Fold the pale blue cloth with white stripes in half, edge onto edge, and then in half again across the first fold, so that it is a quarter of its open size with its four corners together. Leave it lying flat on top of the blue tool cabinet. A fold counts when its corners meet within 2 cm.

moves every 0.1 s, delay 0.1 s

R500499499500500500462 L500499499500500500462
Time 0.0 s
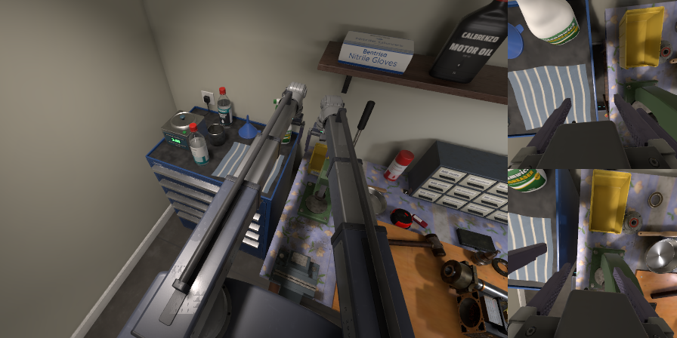C551 R568679424500600500592500461080e565616398 L540679444500600500592500461080e530616421

R497499500500503500500 L496499500500497500500
R493499503500507500500 L489499501500493500500
R488499506500512500500 L480499502500488500500
R484499508500517500500 L472499503500483500500
R481499509500520500500 L467499504500480500500
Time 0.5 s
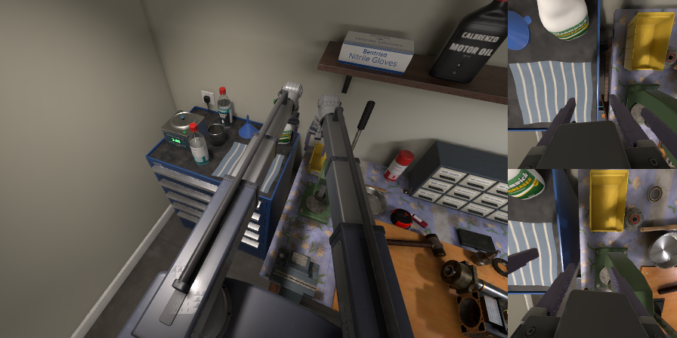C551 R564679425500600500587500451060e563616400 L535679445500600500596500472059e527616422

R479499510500521500500 L465499505500479500500
R479499510500521500500 L466499504500479500500
R479499509501521500500 L465499504501479500500
R479499507501521500500 L465499504501479500500
R479499506500522500500 L466498505500479501500
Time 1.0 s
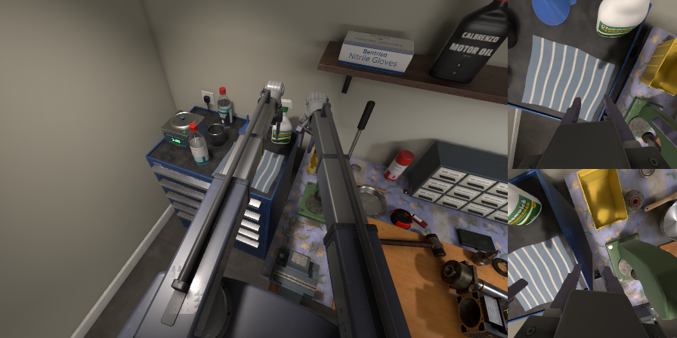C551 R554679430500600500564500423042e554616405 L518679448501600500600499508042e512616423

R479499506500522500500 L466498505500478501500
R478499506500521501500 L466499505500478500500
R478499504500521501500 L465499504500479500500
R479498502500521500500 L465498504500479500500
R478499501500522500500 L466498504500479500500
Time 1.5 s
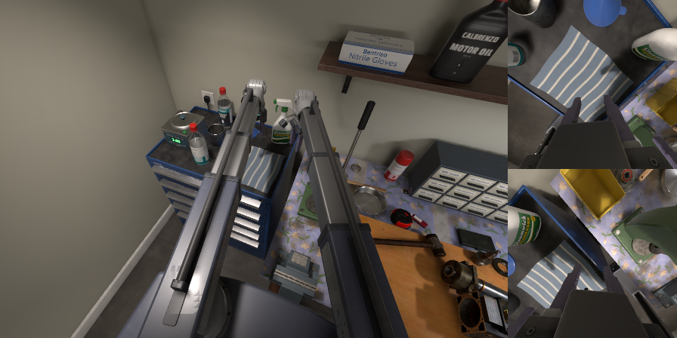C551 R545679433500600500536500407042e545616408 L502679450500600500592500540042e498616425

R478499501500522500500 L466498505500479500500
R478499500500522500500 L466498505500479501500
R477499499500521500500 L466498504500478501500
R478499498501521500500 L466498504501479500500
R478498497501521500500 L466498504501479500500
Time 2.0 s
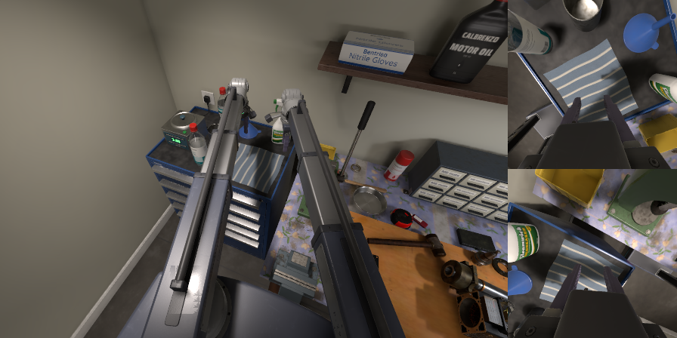C551 R533679434500600499496499400042e535616409 L484679453500600500569500573042e483616428

R478499497500520500500 L467498504500480500500
R480499497500519500500 L470498504500481500500
R484499497500516501500 L476499503500485500500
R488499497500512501500 L481498502500488501500
R493498498500507500500 L489498500500493501500
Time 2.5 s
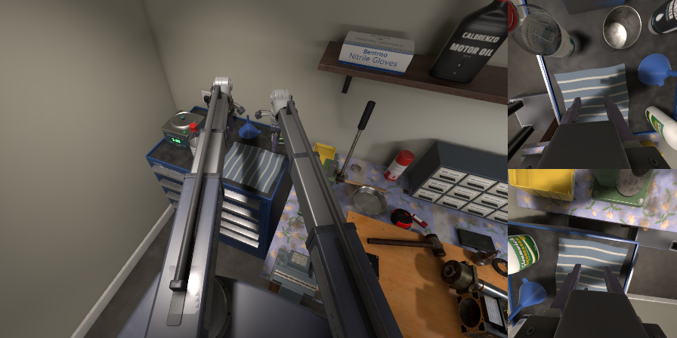C551 R523679433500600500465500406042e527616408 L469679455501600500543500590042e470616430

hold
hold
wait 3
R501500499 L501500499
R501505499e501506499 L501505499e500506500
R500512499e500513499 L500512499e499513500
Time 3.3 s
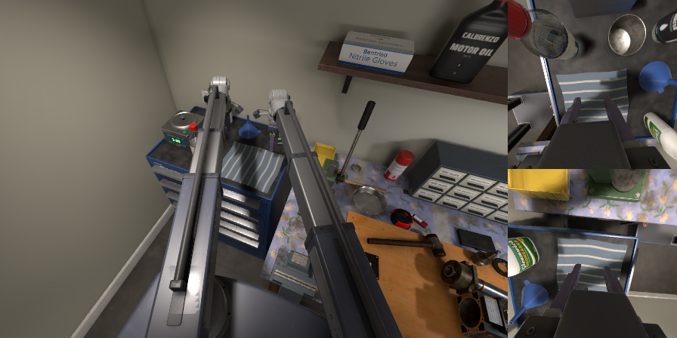C551 R522679433500600500461500408042e525616408 L467679456500600500539500592042e467616431

R500519499e500520499 L500519499e499520500
R500525499e500523499 L500525500e499523500
R501530499e501525499 L501530500e500525500
R501530499e501525499 L501530499e500525500
R501530499e501524499 L501530498e500524499
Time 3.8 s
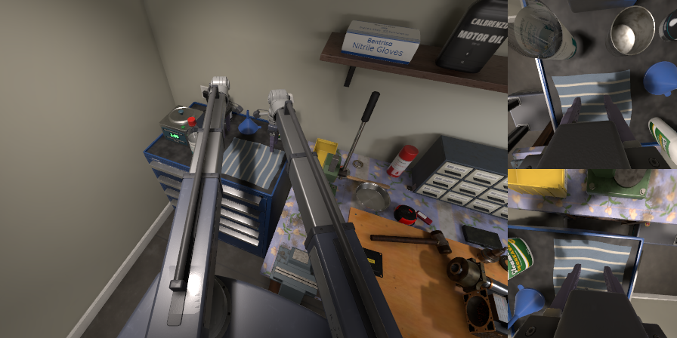C551 R522679433500600500461500408042e525616408 L467679456500600500539500592042e467616431

R500529499e500524499 L501529499e500524499
R500530499e500524499 L500530499e500524500
R500529499e500524499 L500529499e499524500
R501529499e501524499 L500529499e499524499
R501530499e501524499 L501530499e500524500
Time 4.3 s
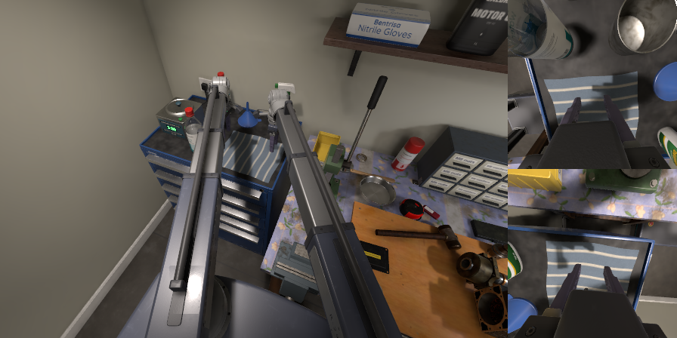C551 R522679433500600500461500408042e525617408 L467679456500600500539500592042e467617431

R501530499e501524499 L501530499e500524500
R500530499e500524499 L501529499e500524499
R500528499e500524499 L500528499e500524500
R500524499e500524499 L500524499e500524500
R501517499e501518499 L500516499e500518500
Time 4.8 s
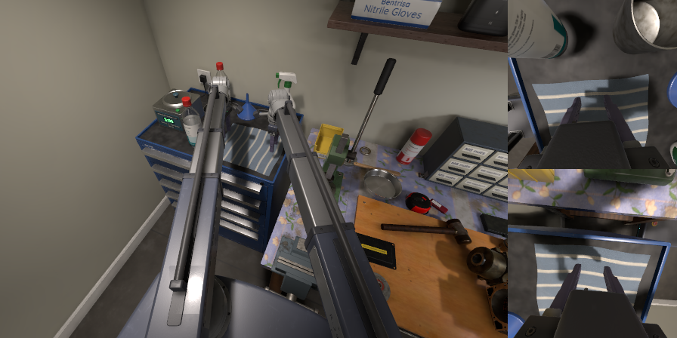C551 R522679433500600500461500408042e525616408 L467679456500600500539500592042e467616431

L501507499
hold
hold
R500498499
hold
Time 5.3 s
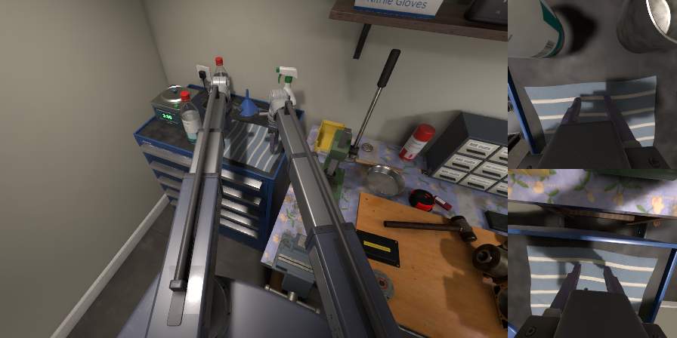C551 R522679433500600500461500408042e525616408 L467679456500600500539500592042e467616431

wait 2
R501499499
R501500499 L500500499
R501501499 L500501499
R500502499 L500502499
R500503499 L501502499
R500503499 L501503499
R501504499 L501504499
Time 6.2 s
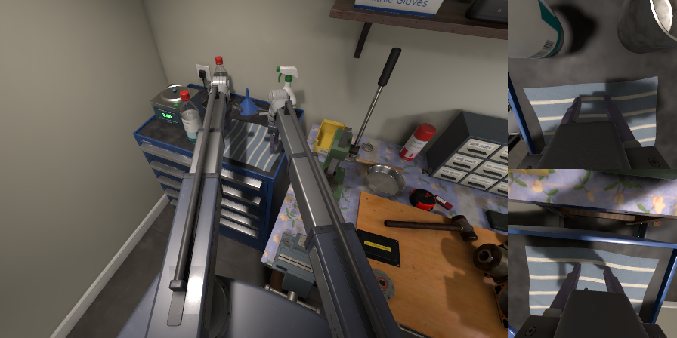C551 R522679433500600500461500408042e525616408 L467679456500600500539500592042e467616431

R501504499 L500504500
R501504499 L500504500
R500503499 L500503499
R500503499 L501503499
R500503499 L501503499
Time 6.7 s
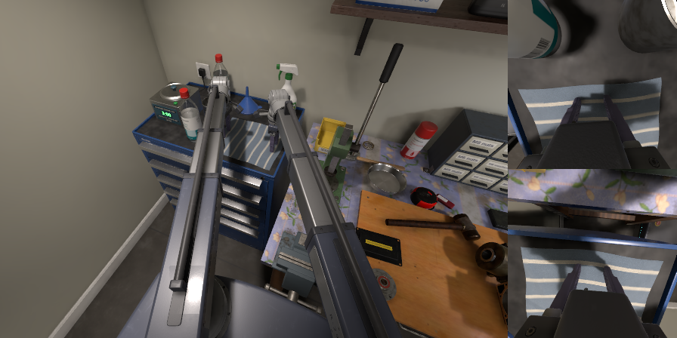C551 R522679433500600500461500408042e525616408 L467679456500600500539500592042e467616431

R501503499 L501502499
R500499500e500499500 L500499499e500499500
L500499500
hold
hold
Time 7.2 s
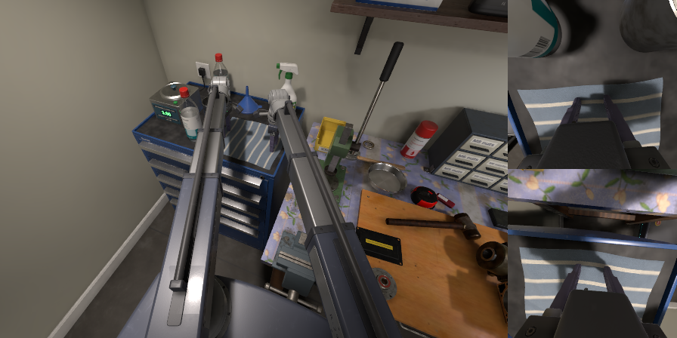C550 R521679433500600500461500408042e525616408 L467679456500600500539500592042e467616431

hold
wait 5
R501500500500500500496 L501500500500500500496
R501500500500500500490 L501500500500500500490
R501500500500500500490 L500499500500500500490
R501500500500500500490 L500499500500500500490
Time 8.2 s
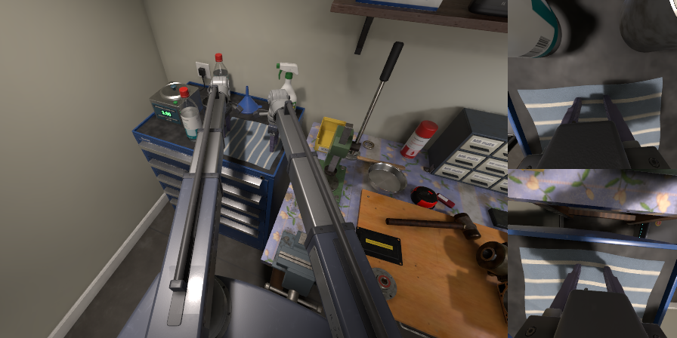C550 R522679433500600500461500408040e525616408 L467679456500600500539500592036e467616431

R501500500500500500490 L500499500500500500494
R500500500500500500490 L500499501500500500490
R500500500500500500493
R500500500500500500490 L501500501500500500490
L501500500500500500490
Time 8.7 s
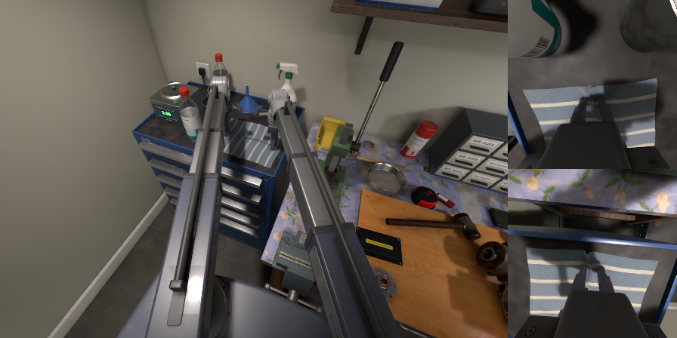C550 R521679433500600500461500408015e525616408 L467679456500600500539500592017e467616431

R501500500500500500494 L501499500500500501494
R501500501500500500494 L500499500500500500494
R501500501500500500495
hold
hold
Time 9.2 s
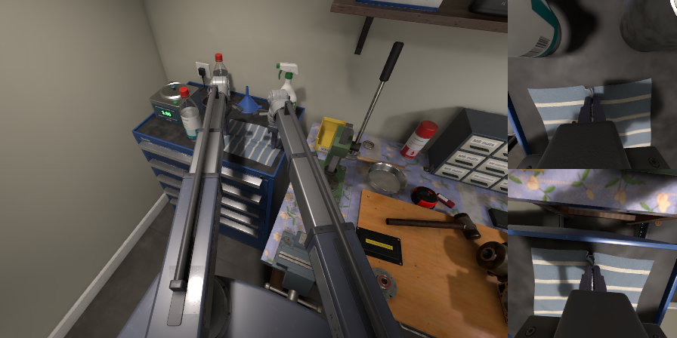C550 R521679433500600500461500408002e525616408 L467679456500600500539500592003e467616431

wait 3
R501499500504500498500 L500499500504500499500
R501499500509500496500 L500499500509500497500
R500497500513500495500 L500497500513499495500
R500495500516500494500 L500495501515499494500
R501492500518500493500 L500492501518500493500
